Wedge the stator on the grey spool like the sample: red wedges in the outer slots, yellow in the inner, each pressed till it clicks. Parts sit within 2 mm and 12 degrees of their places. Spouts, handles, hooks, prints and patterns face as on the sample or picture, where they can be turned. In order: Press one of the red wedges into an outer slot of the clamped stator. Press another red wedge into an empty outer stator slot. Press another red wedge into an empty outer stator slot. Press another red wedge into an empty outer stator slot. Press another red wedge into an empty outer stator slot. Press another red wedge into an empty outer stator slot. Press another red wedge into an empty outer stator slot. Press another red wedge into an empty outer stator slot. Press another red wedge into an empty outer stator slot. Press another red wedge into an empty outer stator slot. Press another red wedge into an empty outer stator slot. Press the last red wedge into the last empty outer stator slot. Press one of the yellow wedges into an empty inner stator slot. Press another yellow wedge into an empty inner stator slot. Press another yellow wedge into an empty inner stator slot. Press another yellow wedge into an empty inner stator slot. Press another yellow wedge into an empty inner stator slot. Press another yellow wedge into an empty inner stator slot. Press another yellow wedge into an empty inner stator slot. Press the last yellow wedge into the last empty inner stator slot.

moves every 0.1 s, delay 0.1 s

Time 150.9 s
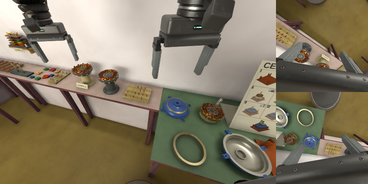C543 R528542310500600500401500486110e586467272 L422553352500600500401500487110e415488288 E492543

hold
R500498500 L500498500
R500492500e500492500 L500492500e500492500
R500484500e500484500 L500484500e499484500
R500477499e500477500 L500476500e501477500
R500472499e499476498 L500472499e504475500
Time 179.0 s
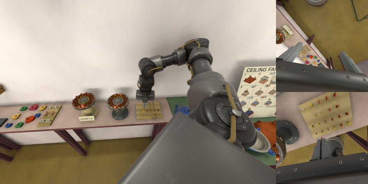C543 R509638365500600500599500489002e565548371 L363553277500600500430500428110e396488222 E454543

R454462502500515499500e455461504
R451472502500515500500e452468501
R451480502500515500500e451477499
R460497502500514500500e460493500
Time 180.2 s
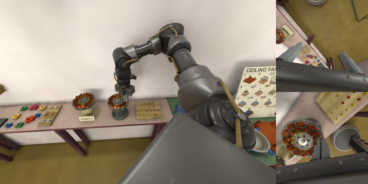C543 R482630366500600500590500456002e538538372 L363553277500600500430500428110e396488222 E454543

R501500500500500500504
R502501499
R501503499501500501500
R500505500501500502500
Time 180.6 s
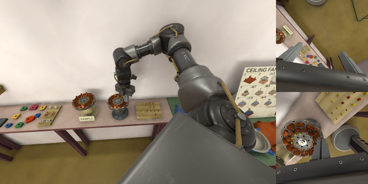C543 R483631366500600500590500456002e538538372 L363553277500600500430500428110e396488222 E454543

R500506500501500503500
R500506500501500503500
R500506500502500503500
R500506500502500503500
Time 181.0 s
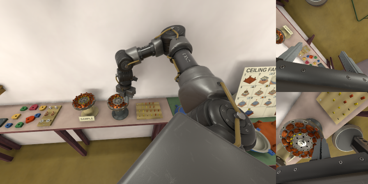C543 R483633366496600502590505456002e540540372 L363553277500600500430500428110e396488222 E454543

R500506500502500503500
R500506500
R500506500501500502500
R499506500501500502500
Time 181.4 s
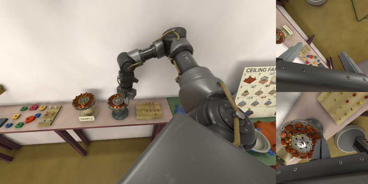C543 R483636366493600504589508456002e542542373 L363553277500600500430500428110e396488222 E454543

R499506500501500502500
R500506500501500502500
R500508500501500502500
R500509500500500502500
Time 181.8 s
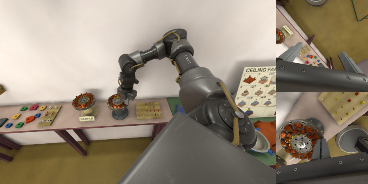C543 R482637367490599506589512456002e544543373 L363553277500600500430500428110e396488223 E454543

R500507501
R500504501
R500502501
R500499500
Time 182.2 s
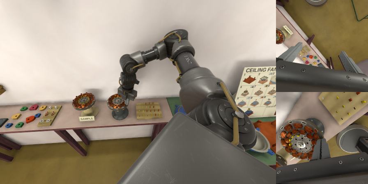C543 R483637366489599505589512456002e545543373 L363553277500600500430500428110e396488223 E454543

R500498500
hold
hold
R500499499500500500500 B500500500
hold
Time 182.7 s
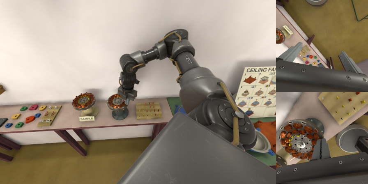C543 R483637366489599505589512456002e545543373 L363553277500600500430500428110e396488222 E454543

hold
hold
R500499500500500500512
hold
hold
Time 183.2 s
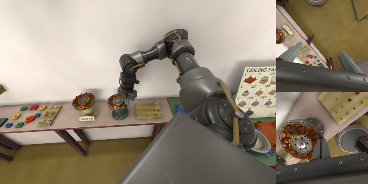C543 R483637366490599505589511456002e544543373 L363553277500600500430500428110e396488222 E454543

R500500499
hold
R501496500
R503490501501500501500
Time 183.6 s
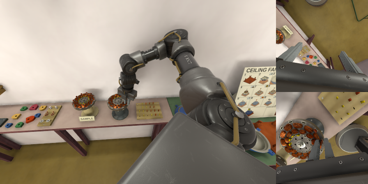C543 R483637366490599505589511456014e545543373 L363553277500600500430500428110e396488222 E454543

R513486501501498500500
R527487500500496499500
R541494499500493498500
R550503499500490497500
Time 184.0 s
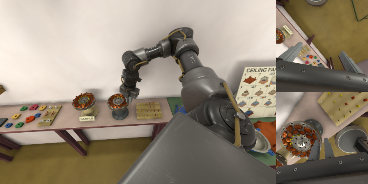C543 R490632366490599505591511459014e555541372 L363553277500600500430500428110e396488222 E454543

R552513499500487497500
R551519499499486496500
R548524499499486496500
R546526499499486497500
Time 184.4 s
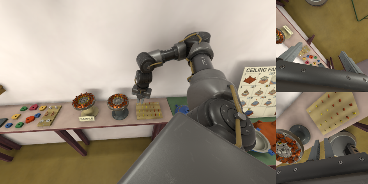C543 R510637366493600503597507476014e572547369 L363553277500600500430500428110e396488222 E454543

R544531499499486497500
R542534499500486497500
R536538499500487497500
R529539499499487497500e513519493
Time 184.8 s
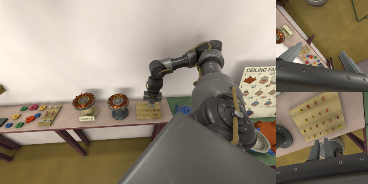C543 R529652365498600501600502497014e584554364 L363553277500600500430500428110e396488222 E454543

R520536500499491497500e505518497
R513532500500494498500
R505521500
R502513499
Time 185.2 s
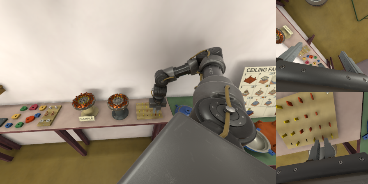C543 R535665365501600500600499507014e585560364 L363553277500600500430500428110e396488222 E454543

R500505500
hold
R499500500
hold
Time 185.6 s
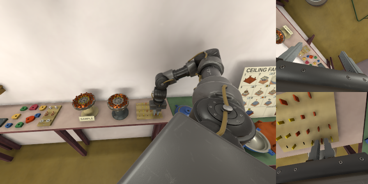C543 R535666365500600500600500506014e584561364 L363553277500600500430500428110e396488222 E454543

hold
R500500500500500500486
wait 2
R500499499
hold
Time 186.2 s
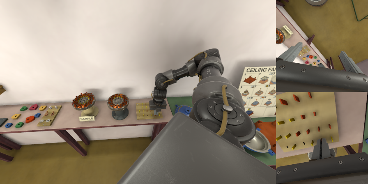C543 R535666365500600500600500507002e584561364 L363553277500600500430500428110e396488222 E454543

hold
R500499500
R500495500
R499489500
R497478499500501500500
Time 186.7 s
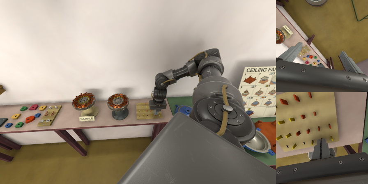C543 R535664365500600500600500507002e585560364 L363553277500600500430500428110e396488222 E454543

R492469499500503500500
R486461498499508500500
R480458498499513500500
R474459497500516500500
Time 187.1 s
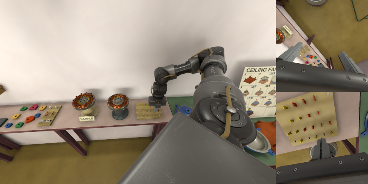C543 R531652365500600500600500499002e585556364 L363553277500600500430500428110e396488222 E454543

R469462497500518499500e475481512
R465465496500519499500e465478513
R462468496500519500500e463472512
R460471495500519500500e460469510
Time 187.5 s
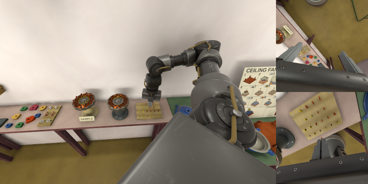C543 R518637364500600500597500474002e573547368 L363553277500600500430500428110e396488222 E454543

R458473495499519500500e457470508
R456476495499520500500e455475506
R454481495500519500500e453479504
R452485495500519500500e450478501
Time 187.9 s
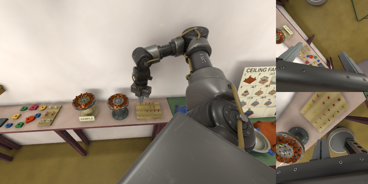C543 R501627362500600500586500450002e555537371 L363553277500600500430500428110e396488222 E454543

R453491495500519500500e451481499
R454498495500519501500e454490498
R460506495500519501500
R472515497500518500500
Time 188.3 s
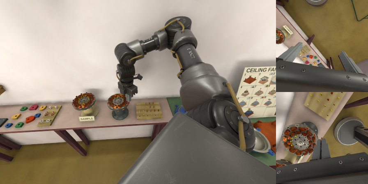C543 R483624360500600500570500429002e536532371 L363553277500600500430500428110e396488222 E454543

R484518498500515500500
R493514499500510501500
R498508500500505501500
hold
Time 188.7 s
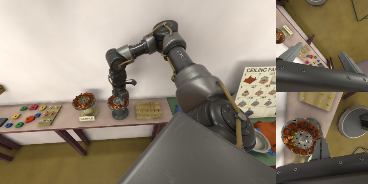C543 R477630359500600500556500417002e531536371 L363553277500600500430500428110e396488222 E454543

hold
hold
hold
R500500500500500500504
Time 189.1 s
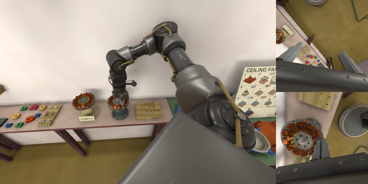C543 R477630359500600500556500417002e531536371 L363553277500600500430500428110e396488222 E454543

R501502500
R501504500501500500500
R501505500502500501500
R500505499502500501500
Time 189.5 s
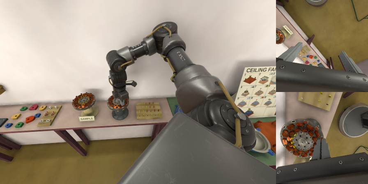C543 R477631359500600501556501417002e531537371 L363553277500600500430500428110e396488222 E454543

R500506500503500502500
R500506500503500502500
R500506500503500502500
R500506500502500502500
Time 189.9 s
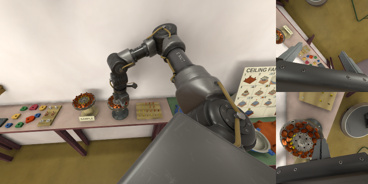C543 R477634359497600504556505417002e531538371 L363553277500600500430500428110e396488222 E454543

R500506500502500502500
R500506501502500501500
R500506500502500501500
R499506500502500501500
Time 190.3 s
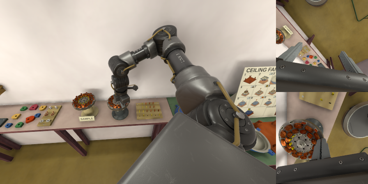C543 R477636359495600507555508417002e531540372 L363553277500600500430500428110e396488222 E454543

R500507500502500501500
R500508501502500501500
R500509501501500501500
R500508501501500501500
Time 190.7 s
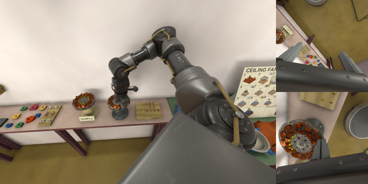C543 R476637360494599510555512417002e531541372 L363553277500600500430500428110e396488223 E454543

R500505501
R500502501
R500500501
R500498501
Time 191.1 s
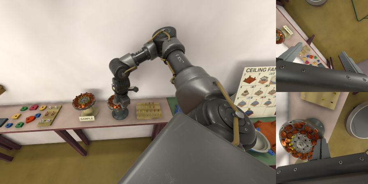C543 R477637359493599510555512417002e532541372 L363553277500600500430500428110e396488223 E454543

R500498501500500500500
hold
hold
R500500500500500500500
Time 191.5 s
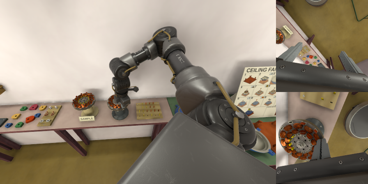C543 R477637359493599509555512417002e532541372 L363553277500600500430500428110e396488222 E454543

hold
hold
hold
R500500500500500500512
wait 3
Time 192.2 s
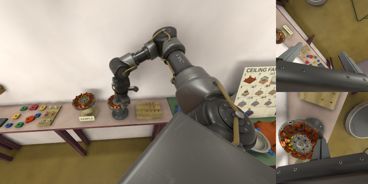C543 R477637359494599509555511417011e532541372 L363553277500600500430500428110e396488222 E454543

R499499502
R500496502501500500500
R502490502501499500500
R509484503501497500500
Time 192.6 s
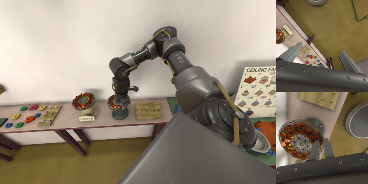C543 R477636359493599510555512417014e533540371 L363553277500600500430500428110e396488222 E454543

R519483505500493499500
R528488509500487498500
R534496512499482497500
R537504514499480497500
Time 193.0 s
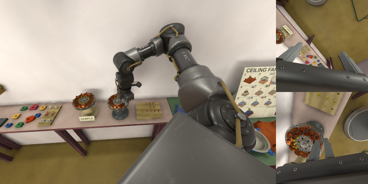C543 R485630362494599509565511425014e544538372 L363553277500600500430500428110e396488223 E454543

R537509513499480497500
R535514512499479497500e533508498
R533517511499479497500
R532520511499479497500
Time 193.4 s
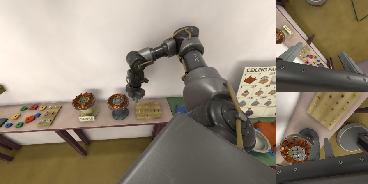C543 R501635368496600506586506450014e558541371 L363553277500600500430500428110e396488222 E454543

R530523510499479498500
R528526509499479498500e524521497
R525529508499479498500e519522497
R522531507498479498500e513521498
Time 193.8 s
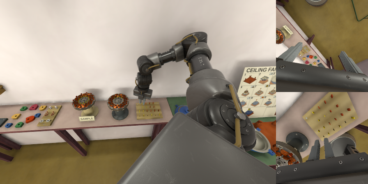C543 R512646371498600503597503476014e568549370 L363553277500600500430500428110e396488222 E454543

R518533506498479498500e510522499
R514533505499481498500
R510534503499484499500
R506528502499490500500
